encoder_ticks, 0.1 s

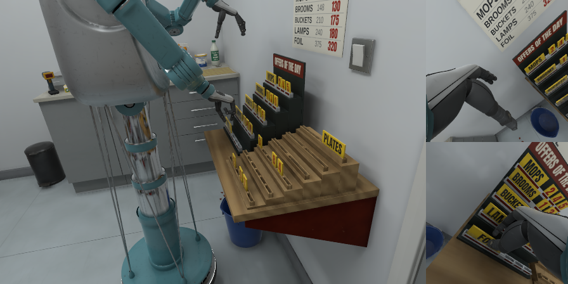R joints 35 -1 -92 75 -9 -78 99, 366 62 74, 10 2 -99, 99 -10 10, 5, tips 15 33 125, 15 61 126, 7 44 71. L joints 48 46 -38 129 43 -101 53, 432 221 398, 0 0 -100, -100 0 0, 96, tips 15 12 123, 21 -106 124, 4 -106 125. Torso joints 542. Base. Camera 164 -1015 479, 11 90 -42, 98 -16 -9
2445,2039,1003,2896,1950,1155,3177,5,15,33,125,15,61,126,7,44,71,2591,2575,1612,3514,2533,901,2654,96,15,12,123,21,-106,124,4,-106,125,542,0,0,2048

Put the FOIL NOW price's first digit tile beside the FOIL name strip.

2463,2079,1026,3002,1969,1092,3140,6,15,33,125,15,62,126,6,44,73,2591,2574,1611,3514,2533,900,2654,96,15,12,123,21,-106,124,4,-106,125,542,0,0,2048
